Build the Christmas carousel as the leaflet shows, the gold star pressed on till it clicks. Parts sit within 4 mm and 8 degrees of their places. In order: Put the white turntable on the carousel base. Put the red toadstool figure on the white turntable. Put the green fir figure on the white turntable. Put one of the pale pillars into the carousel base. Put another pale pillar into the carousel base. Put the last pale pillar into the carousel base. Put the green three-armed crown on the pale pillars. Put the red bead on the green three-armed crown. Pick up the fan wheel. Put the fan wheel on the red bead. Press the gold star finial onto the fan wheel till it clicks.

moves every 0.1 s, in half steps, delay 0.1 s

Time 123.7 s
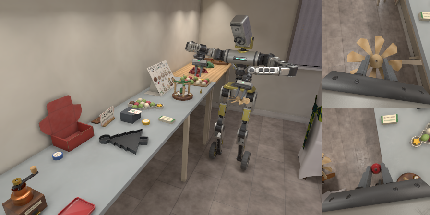C524 R571618676485594470410500544027e569575767 L638648627459585467437500578037e730600639

R498500502 B489501427
B489501423
B489501421
B489501421
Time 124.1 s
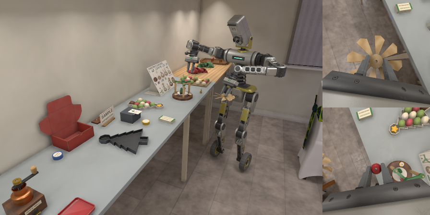C524 R559618708479594473422500563027e578575798 L614647645453585476455500589037e706600637

L500500502 B488501423
B489501427
B490500432
L500500498 B491500438
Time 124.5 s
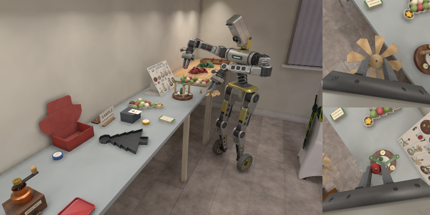C524 R555618743473594479438500579027e593575825 L594647669448585488477500597037e682600640

B492500446
B494501456
B496501467
R501500496 L501500496 B497500478
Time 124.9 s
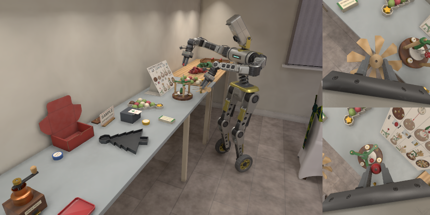C524 R556618766470594483451500587027e605575840 L584647687447585495492500600037e668600645

B498500490
R500500498 L502500498
hold
hold
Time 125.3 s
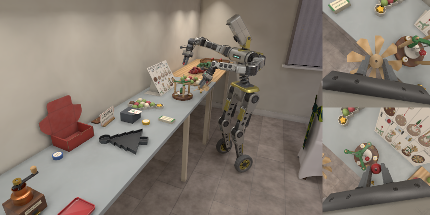C524 R557618770470594484453500589027e607575842 L583647690447585497494500600037e667600645

hold
R500500500
hold
hold
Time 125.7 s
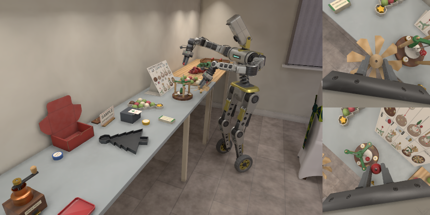C524 R557618769470594484453500589027e607575842 L583648690447585497494500600037e667600645

hold
R498512477500496500500
R497526453500490500500
R497536430500486500500
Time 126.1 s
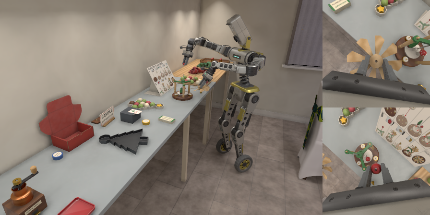C524 R557620766470594483452500588027e605575838 L583647690447585497494500600037e667600645

R497540422500486500500
R497536432500486500500
R498528449500490500500
R499514471500494500500
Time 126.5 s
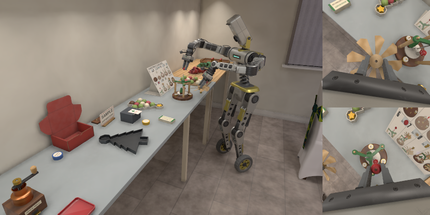C524 R556628752473594481443500582027e601578827 L583648690447585497494500600037e667600645

R500504490
hold
hold
hold
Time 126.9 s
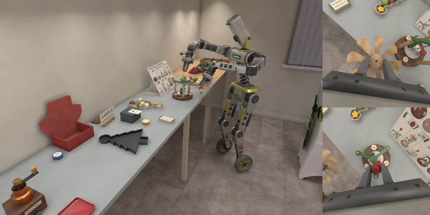C524 R555629749473594481442500581027e600579826 L583647690447585497494500600037e667600645

R490502478500500502500
R480506457
R483514462500500502500
R490518480
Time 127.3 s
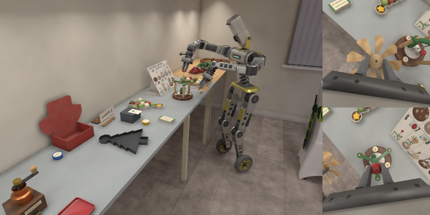C524 R553630744472594481442500581027e599580819 L583648690447585497494500600037e667600645

R497516495
R500514500
R500520500
R500526500
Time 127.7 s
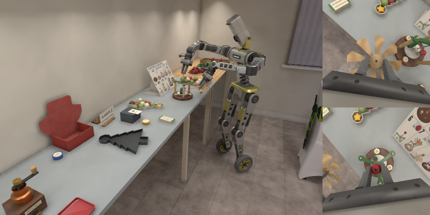C524 R552633742472594480442500581027e599581818 L583648690447585497494500600037e667600645

R500534500
R500538500
R500540500
R500538500
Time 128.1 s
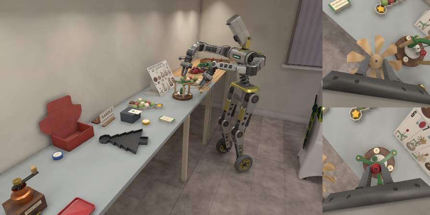C524 R552641742472594480442500581027e598585818 L583648690447585497494500600037e667600645

R500530500
R500522500
R500512500
hold
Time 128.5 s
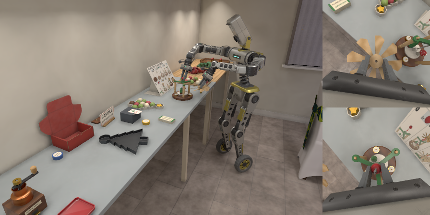C524 R552646742472594480442500581027e598587818 L583648690447585497494500600037e667600645

hold
hold
R500500500500500500515
hold
hold
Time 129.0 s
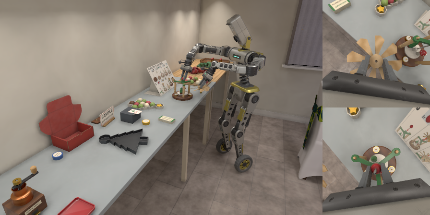C524 R552647742472594480442500581041e598587818 L583648690447585497494500600037e667600645

hold
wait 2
R505480505e503484507
R512458510e505472515 L496498501500502500500
R522438514e509466526 L477486516500508500500
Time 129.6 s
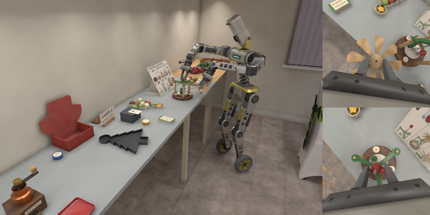C524 R553644743472594480442499581042e598584820 L583648690447585497495500600037e667600645

R533438519e510468531 L453474532500518500500
R557478529e511482547 L428462547500528500500
R580526538500498500497e511500559 L410452556500534502500
R592556540498496502500e511514561 L402446565498536502500
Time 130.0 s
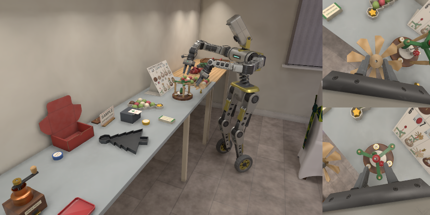C524 R563637748471594480442499581042e601580829 L571642698448585506510500599037e656597654

R592564538e510518553 L402446565498538502500
R589566535e508520542 L409450560500536502500
R585560533500498500496e508522534 L415454553500532502500
R583560532500496500500e507524530 L428460545500526502500
